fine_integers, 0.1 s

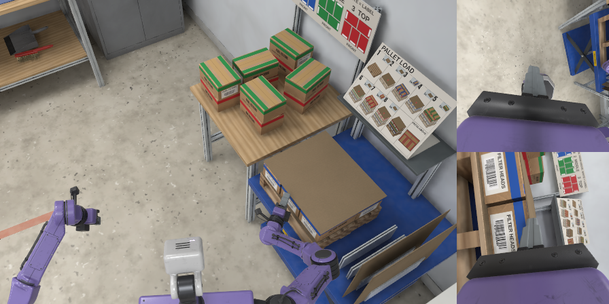R 666 -374 85, 89 -45 0, 0 0 100, 0. L 446 364 353, 34 -18 -92, -6 -98 17, 0. Base. Camera -283 -94 1705, 60 -2 -80, -5 -100 -2
66581,-37413,8517,13939,8567,8643,0,44609,36408,35333,29123,-429,5170,0,0,0,0

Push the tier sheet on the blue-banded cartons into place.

66514,-37243,8657,13938,8561,8651,0,44610,36390,35332,29126,-428,5167,48,-2,0,1
